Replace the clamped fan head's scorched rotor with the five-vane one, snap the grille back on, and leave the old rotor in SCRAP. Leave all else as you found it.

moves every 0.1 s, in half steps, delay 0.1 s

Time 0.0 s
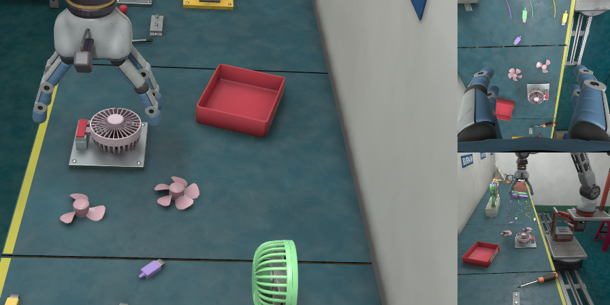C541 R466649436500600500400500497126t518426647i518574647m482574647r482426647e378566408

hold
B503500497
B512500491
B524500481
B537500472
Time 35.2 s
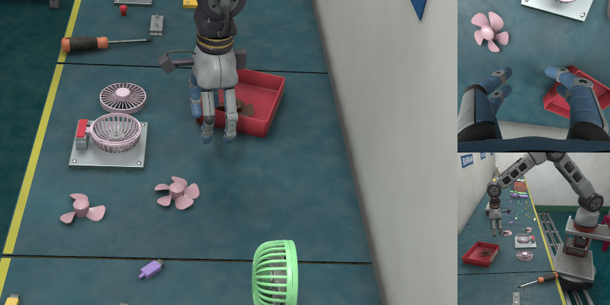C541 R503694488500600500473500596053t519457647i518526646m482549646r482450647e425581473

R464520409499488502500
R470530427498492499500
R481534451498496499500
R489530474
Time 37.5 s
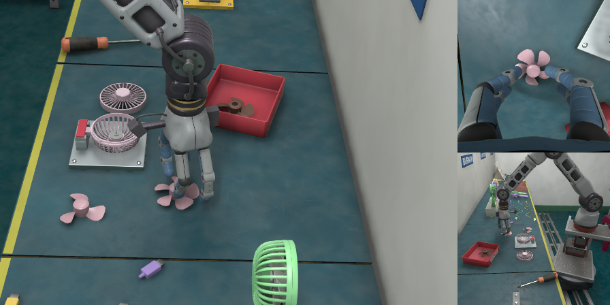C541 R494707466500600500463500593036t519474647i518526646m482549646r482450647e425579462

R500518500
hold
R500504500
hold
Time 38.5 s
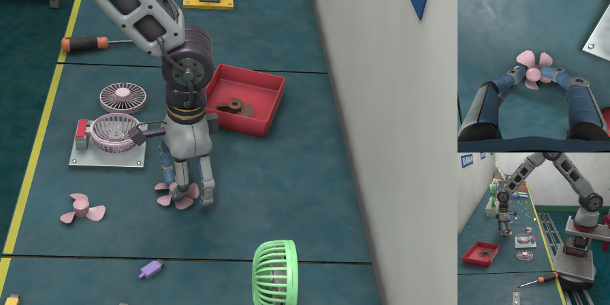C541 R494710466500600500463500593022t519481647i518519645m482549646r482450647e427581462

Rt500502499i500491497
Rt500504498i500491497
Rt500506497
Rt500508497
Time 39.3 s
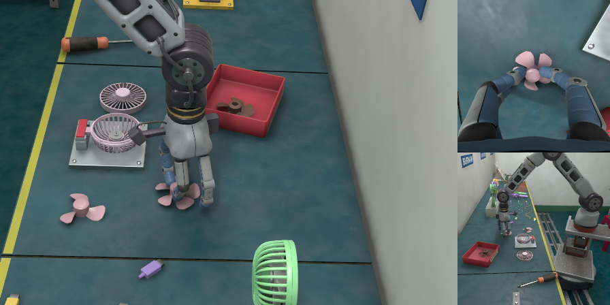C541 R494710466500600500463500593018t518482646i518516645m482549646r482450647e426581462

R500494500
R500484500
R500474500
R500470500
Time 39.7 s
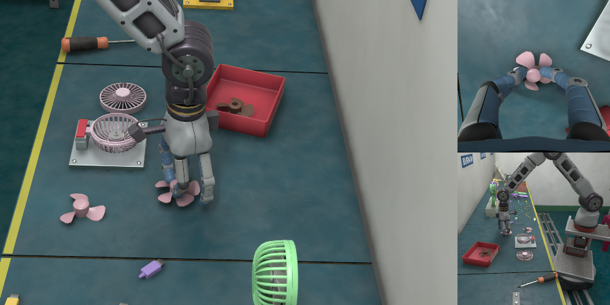C541 R494707466500600500463500593018t518483646i518517645m482549646r482450647e426580462

R500474500
R500480500
R500488500
hold
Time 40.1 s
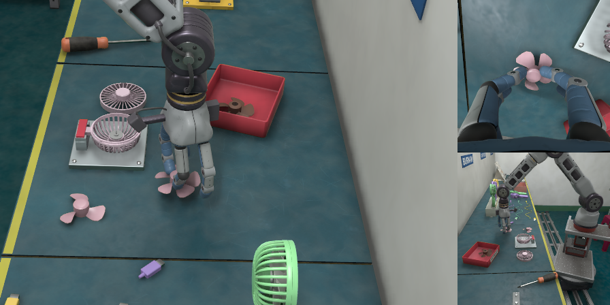C541 R494703466500600500463500593018t518483646i518517645m482549646r482450647e423578462

hold
hold
R497486503
R492470510
R477460525
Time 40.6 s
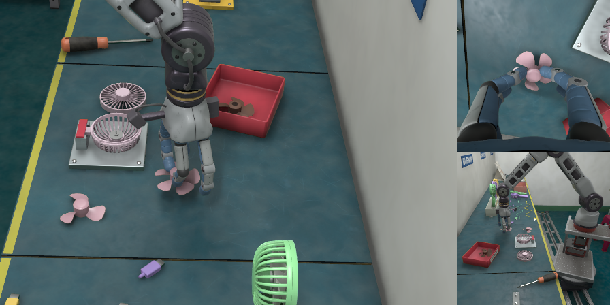C541 R494701466500600500463500593018t518483646i518517645m482549646r482450647e422577462

R461460542
R443468559
R430480568
R425492575502500501500
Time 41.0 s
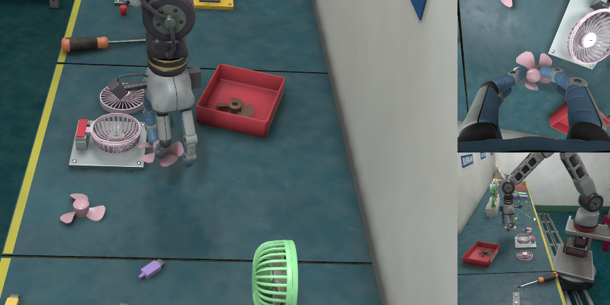C541 R485693476500600500463501593018t518483646i518517645m482549646r482450647e414570466

R425500577
R429510570
R439518559
R459522541
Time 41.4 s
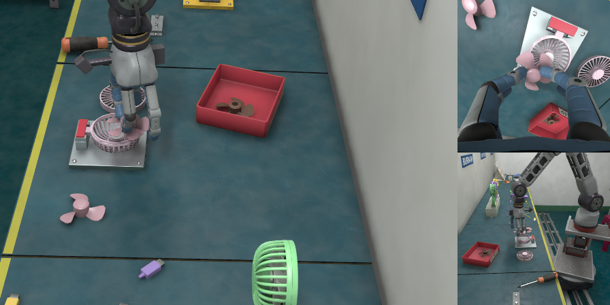C541 R470694490501600500463500593018t518483646i518517645m482549646r482450647e405565472

R477522525
R489516511
R497510503
hold
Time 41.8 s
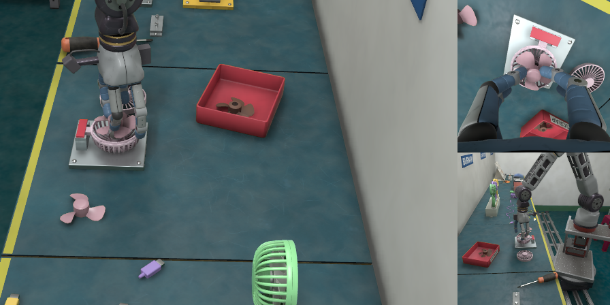C541 R465698495500600500463500593018t518483646i518517645m482549646r482450647e405565476

hold
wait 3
R500506500
R500510500
R500514500
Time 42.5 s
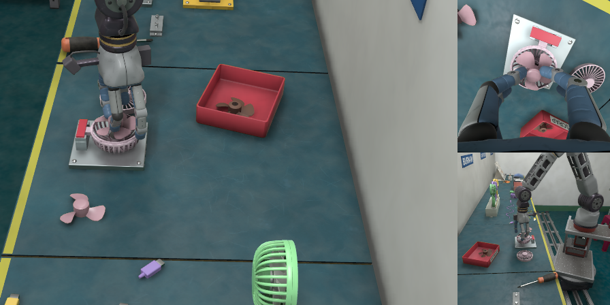C541 R465698495500600501463500593018t518483646i518517645m482549646r482450647e405565476

R500512500
R500512500
R500510500501500498500
hold
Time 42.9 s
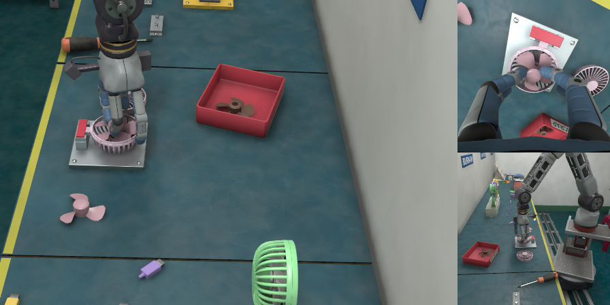C541 R465701495500600501463500593018t518483646i518517645m482549646r482450647e407566476

R500502500
hold
hold
R500506500
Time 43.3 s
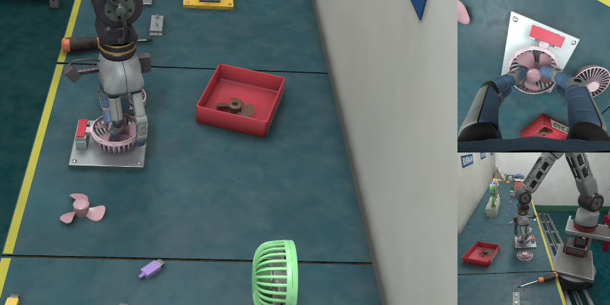C541 R465702495501600501463500593018t518483646i518517645m482549646r482450647e407567476

R500512500
R500518500
R500522500t501499501
R499528502t502497502
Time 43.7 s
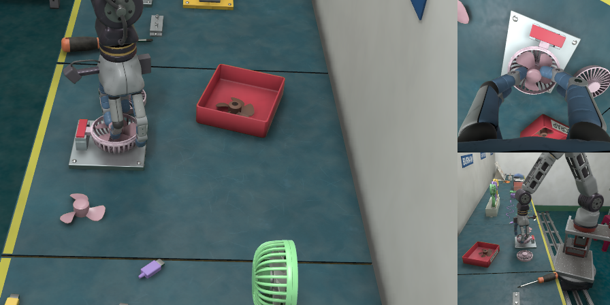C541 R465702495501600501463500593018t518483646i518518645m482549646r482450647e408567477

R499528502t503496503
R500528500t501498502
hold
R498520499
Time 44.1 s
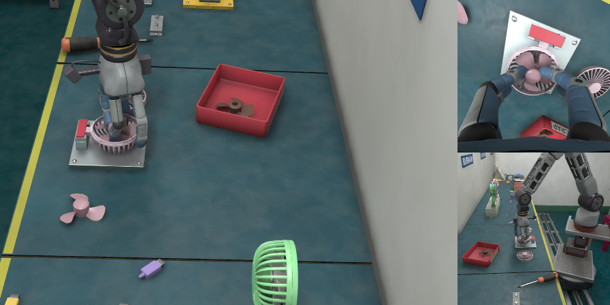C541 R465703495500600500464500593019t520481646i518517644m482549646r482450647e408568477

R498510499
R499502497
R501496498
R501494498t500499501
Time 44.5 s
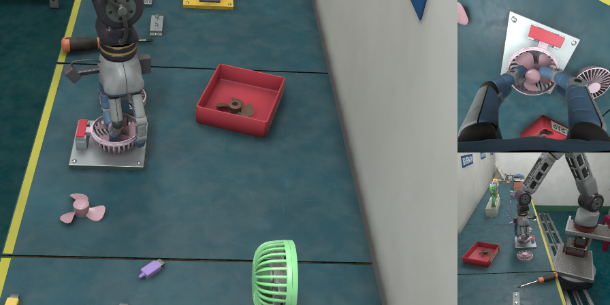C541 R465703495500600500464500593020t520481647i518516645m482549646r482450647e408567477

Rt501499501
R501496498
R501498498500500500500
hold
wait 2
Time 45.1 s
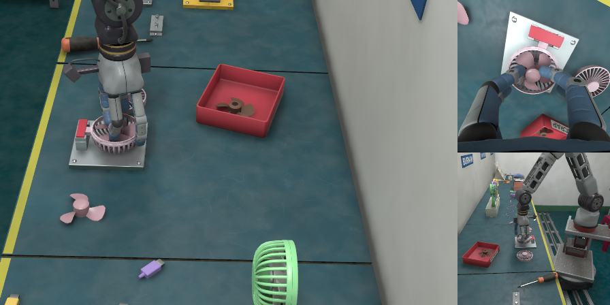C541 R465702495501600501464500593021t520479648i518516645m482549646r482450647e407567477

Rt498494498i500505499
Ri500504499
Ri500504499
Ri500506500
Ri500507501
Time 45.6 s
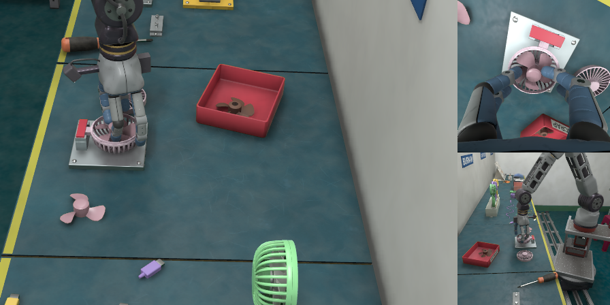C541 R465702495501600501464500593031t518474646i518520644m482549646r482450647e407567476

Ri500505502
hold
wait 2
R499488502t500488500i500512500m500489500r500512500
R500478504t500485500i500515500m500492500r500508500
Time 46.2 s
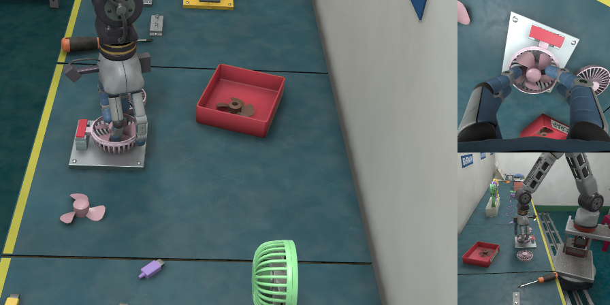C541 R465702495501600501464500593037t518473646i518526646m482549646r482450647e407567476

R498470514500502500500t500484500i500517500m500498500r500503500
R497470527500504500500t500487500i500514500m500506500r500494500
R495474543500510500500t500488500i500513500m500510500r500490500
R494482560500518500500t500490500i500511500m500509500r500490500
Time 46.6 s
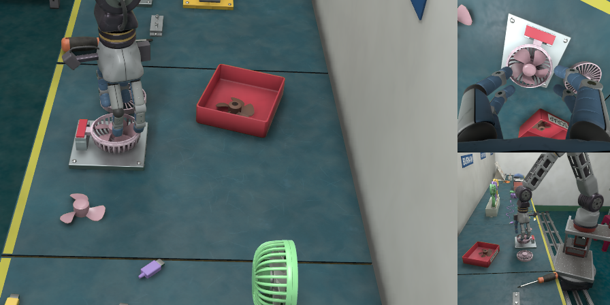C541 R465697498501600501465500594072t518456647i518543647m482545646r482456647e404565477

R492492577499526502500i500507500
R491496585499530502500
R489504582500530500500
R490508576500528500500m500501500
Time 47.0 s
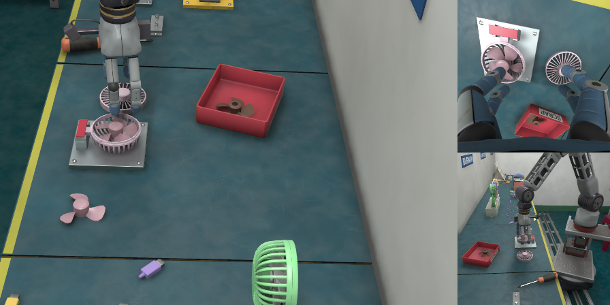C541 R463694512500600500481500598091t518446647i518553647m482553647r482447647e402565483

R492518566500522500500
R494524556502514501500
R495526537
R499522519
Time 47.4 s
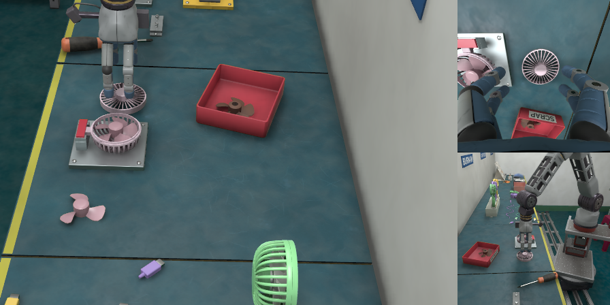C541 R462697526500600499496501600092t518446647i518554647m482554647r482446647e404569491

R499514508500500500500
R499508502
R500502500
hold
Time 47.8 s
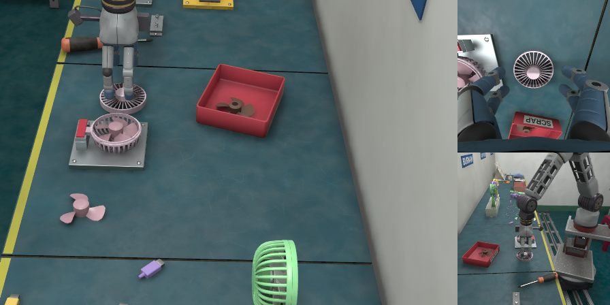C541 R461700529500600500497500600092t518446647i518554647m482554647r482446647e405571494

hold
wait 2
R500512500
R500526500
R500538500
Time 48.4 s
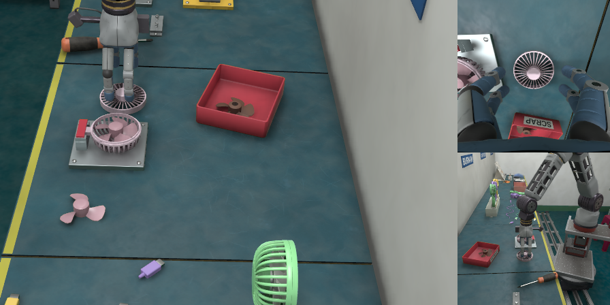C541 R461702529500600500497500600092t518446647i518554647m482554647r482446647e405571494

R500540500
R500536500
R500528500
R500514500
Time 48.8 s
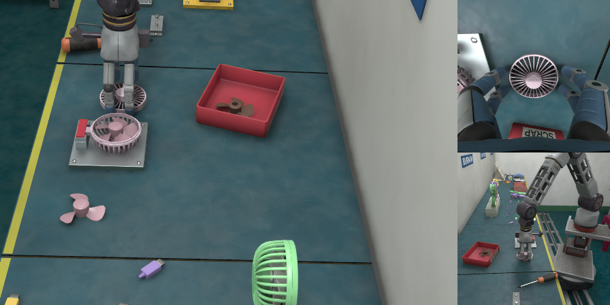C541 R461710529500600500497500600092t518446647i518554647m482554647r482446647e409575496

R500506500
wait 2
Rt500504500i500497500m500496500r500502500
Rt500508500i500494500m500493500r500506500
Rt500510500i500490500m500490500r500509500
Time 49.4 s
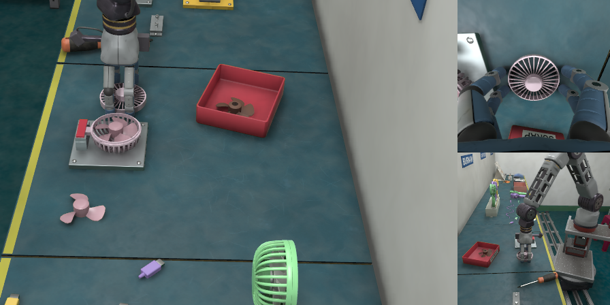C541 R461711529500600500497500600089t518448647i518553647m482552647r482447647e410576497

Rt500509500i500489500m500489500r500511500
Rt500496500i500499500m500498500r500500499
Rt500505500i500488499m500485499r500512499
Rt500516499i500475497m500472497r500526497
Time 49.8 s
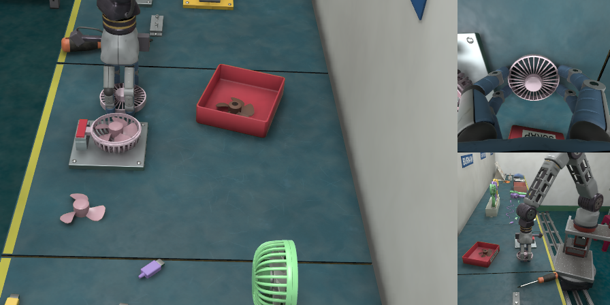C541 R461711529500600500497500600079t518451647i518547647m482547647r482452647e410576497

Rt500524497i500467494m500465494r500536494
Rr500536494
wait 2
R500492500
R500480500
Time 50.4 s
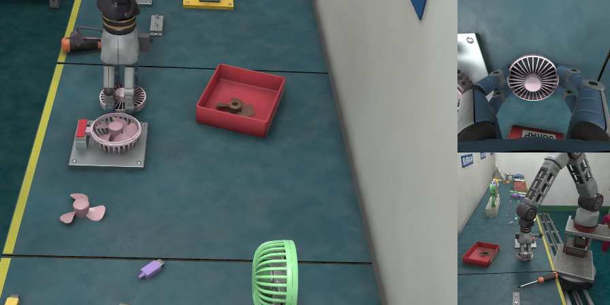C541 R461711529500600500497500600074t519454647i518544647m482545646r482453647e410576497

R500468500
R500464500
R500468500
R500476500
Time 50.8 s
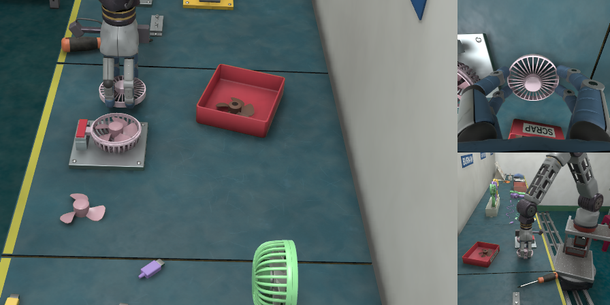C541 R461705529500600500497500600074t519454647i518544647m482545646r482453647e407573495

R502486501
hold
R500500500
hold
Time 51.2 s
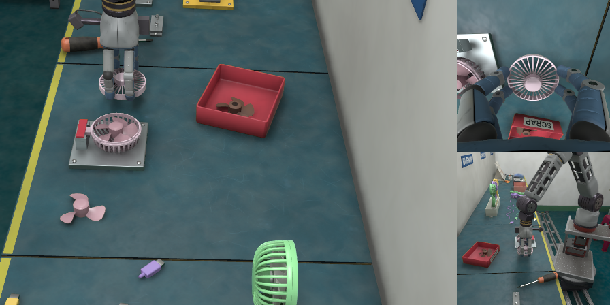C541 R462702529500600500497500600074t519454647i518544646m482545646r482453647e406572494

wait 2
R499488497
R499476491
R502464475
R503462458
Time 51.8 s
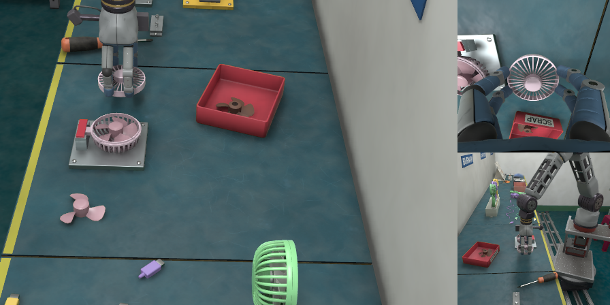C541 R461699528500600500497500600074t519454647i518544646m482545646r482453647e405570493

R502466434
R502478416
R503490406
R503500406
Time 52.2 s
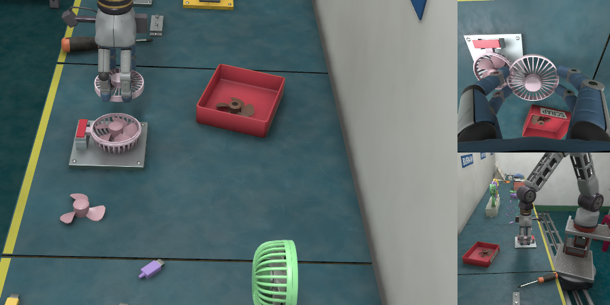C541 R462693514500600500497500600074t519454647i518544646m482545646r482453647e401565485

R504508413
R502514427497500501500
R501518451
R501518472
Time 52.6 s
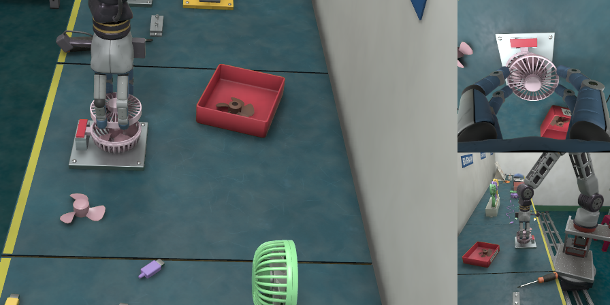C541 R462695497500600500497500600074t519454647i518544647m482545646r482453647e401563477

R501514487
hold
R501502498
R500500500
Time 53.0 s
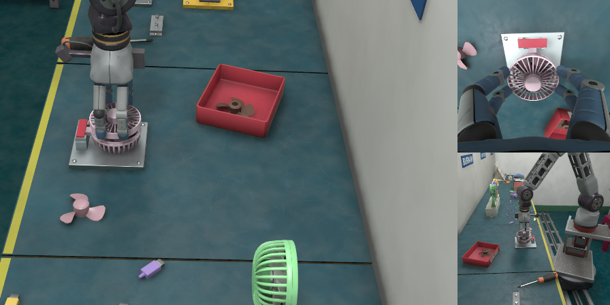C541 R463697494500600499497501600074t519454647i518544646m482545646r482453647e403564475

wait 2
R500506500
R500514500
R500518500
R500518500
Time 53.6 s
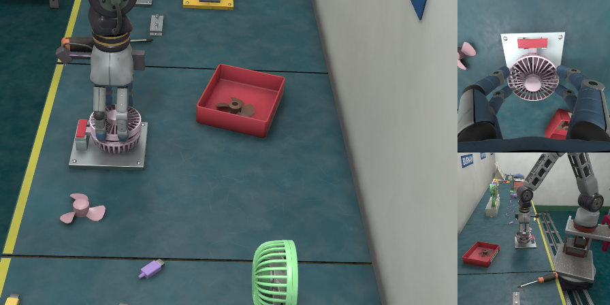C541 R462698494500600499497501600074t519454647i518544646m482545646r482453647e404564476

R500518500
R500518500
R500524500
R500528500i500467494m500466493
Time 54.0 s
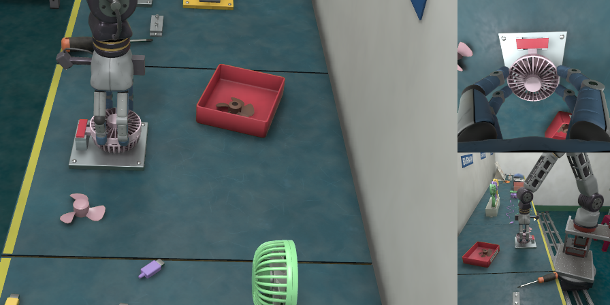C541 R462700494500600499497501600074t519454646i518544646m482545646r482453646e405565476

R500526500500500500500
hold
R498518499
R500510500
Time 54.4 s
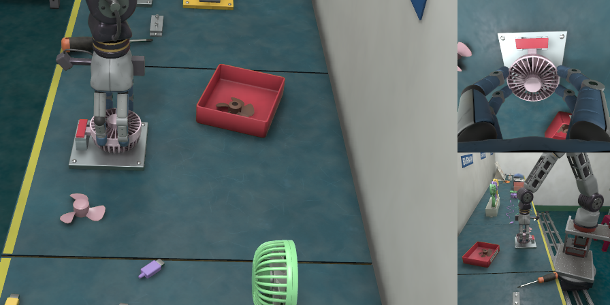C541 R463701494500600499497501600074t519454646i518544646m482544646r482453646e405565476

R500504500
R500498500
R501496498
hold
hold
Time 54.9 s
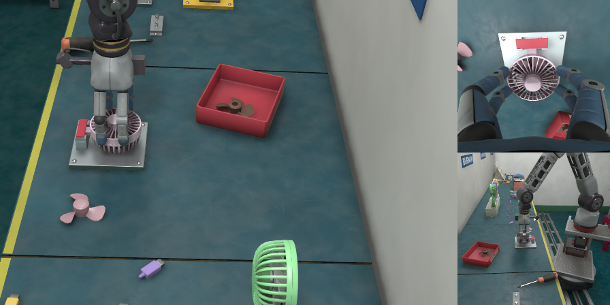C541 R463700494500600499497501600074t519454646i518544646m482544646r482453646e405565476

R500496500
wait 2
R500498500t500511500i500483499m500482499r500518499
Rt500499500i500500501m500500501r500500501
R500500500i500501500m500501500r500499500
hold
Rt500499500i500500499r500500499
Ri500501500m500501500r500499500
Rt500496500i500505500m500504500r500496500
Rt499495500i500507500m500506500r500495500
Rt499497500i500505500r500497500
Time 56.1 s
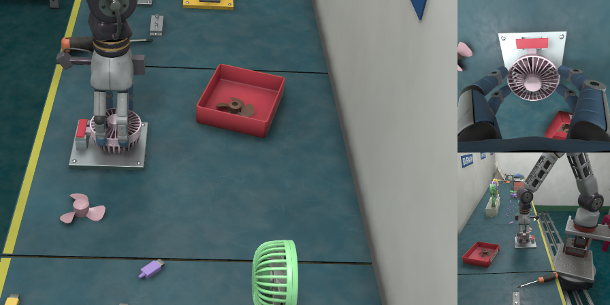C541 R463700494500600499497501600084t519449646i518549647m482549647r482449647e405565476

R500498500t499501500i500501500m500501500r500501500
R498484499t500498500i500503500m500503500r500498500
R496466498t500495500i500506500m500506500r500494500
R489442500t500491500i500509500m500509500r500490500
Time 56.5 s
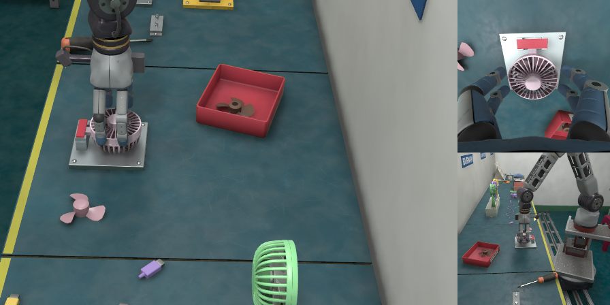C541 R462698494500600499497501600090t518447646i518553647m482553647r482447647e404565476

R480428500t500490500i500511500m500511500r500489500
R468422500t500492500r500493500
R461428499
R464444498i500501500
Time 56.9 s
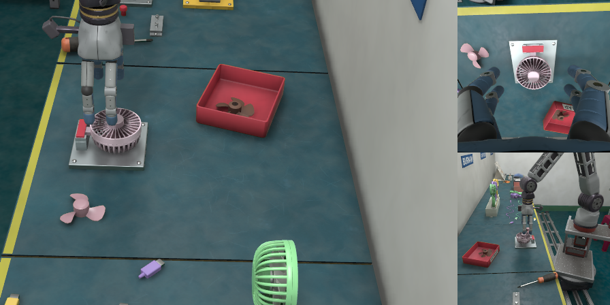C541 R457684494500600499497501600113t518436647i518564647m482564647r482435647e393558473

R475462498
R485480500
R493490501
hold
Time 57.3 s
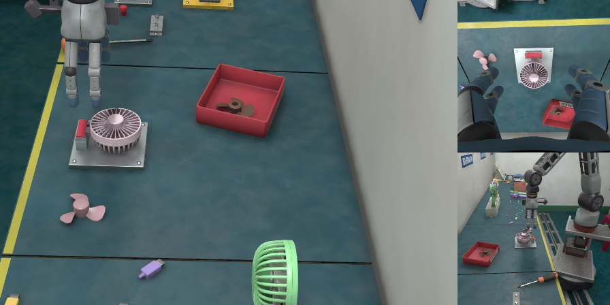C541 R453677494500600499497501600114t518435646i518565647m482565647r482435647e384554470

hold
hold
hold
hold
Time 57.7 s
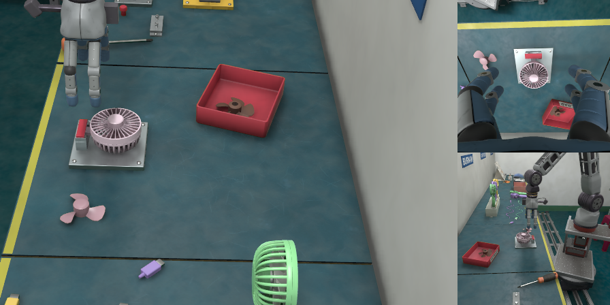C541 R453677494500600499497501600114t518435646i518565647m482565647r482435647e384554470

hold
hold
hold
hold
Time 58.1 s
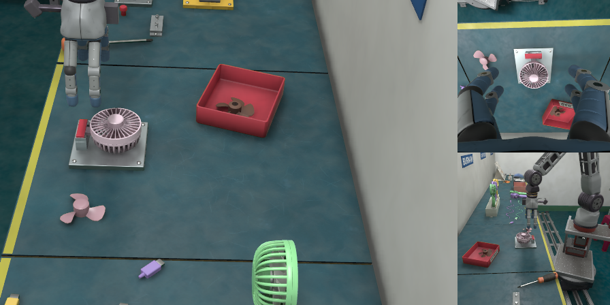C541 R453677494500600499497501600114t518435646i518565647m482565647r482435647e384554470

done
